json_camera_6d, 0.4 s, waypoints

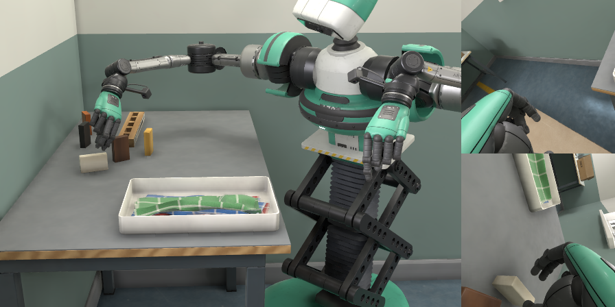R -362 -32 1519, -45 88 12, 38 31 -87, 36, tips 15 21 124, 24 72 125, 6 73 125, -10 40 66, -21 39 60. L 291 33 1113, -2 94 33, 52 -28 81, 30, tips 15 -16 124, 15 -78 126, 6 -44 74, -10 -40 66, -21 -39 59. Base. Camera 1352, 0 -94 -33
{"right": {"position": [-0.362, -0.032, 1.519], "rotation": [0.807, 0.351, 0.474, 0.379, 0.308, -0.873], "gripper": 0.036, "thumb": [0.015, 0.021, 0.124], "index": [0.024, 0.072, 0.125], "middle": [0.006, 0.073, 0.125], "ring": [-0.010, 0.040, 0.066], "little": [-0.021, 0.039, 0.060]}, "left": {"position": [0.291, 0.033, 1.113], "rotation": [-0.857, -0.184, 0.481, 0.515, -0.278, 0.811], "gripper": 0.030, "thumb": [0.015, -0.016, 0.124], "index": [0.015, -0.078, 0.126], "middle": [0.006, -0.044, 0.074], "ring": [-0.010, -0.040, 0.066], "little": [-0.021, -0.039, 0.059]}, "base": [0.000, 0.000, 0.000]}

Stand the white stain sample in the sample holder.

{"right": {"position": [-0.369, 0.021, 1.531], "rotation": [0.805, 0.350, 0.480, 0.385, 0.307, -0.870], "gripper": 0.036, "thumb": [0.015, 0.021, 0.124], "index": [0.024, 0.071, 0.126], "middle": [0.006, 0.073, 0.125], "ring": [-0.010, 0.040, 0.066], "little": [-0.021, 0.039, 0.059]}, "left": {"position": [0.291, 0.033, 1.113], "rotation": [-0.857, -0.184, 0.481, 0.515, -0.278, 0.811], "gripper": 0.030, "thumb": [0.015, -0.016, 0.125], "index": [0.015, -0.078, 0.126], "middle": [0.006, -0.044, 0.074], "ring": [-0.010, -0.040, 0.066], "little": [-0.021, -0.039, 0.059]}, "base": [0.000, 0.000, 0.000]}
